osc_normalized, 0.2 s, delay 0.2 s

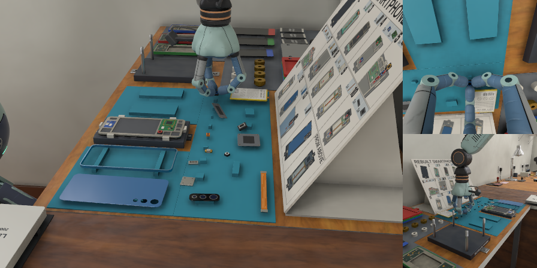R 482 113 20, 1 0 -100, 57 82 1, 9, tips 0 -12 132, 10 6 132, -11 7 132. Base. Camera 559 -768 399, -11 87 -47, 99 12 0

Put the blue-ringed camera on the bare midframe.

[-0.022, -0.055, 0.025, 0.000, 0.000, 0.000, 1.00, 0.000, 0.000, 0.000, 0.000, 0.000, 0.000, 0.000, 0.000, 0.000, 0.000, 0.000, 0.000]
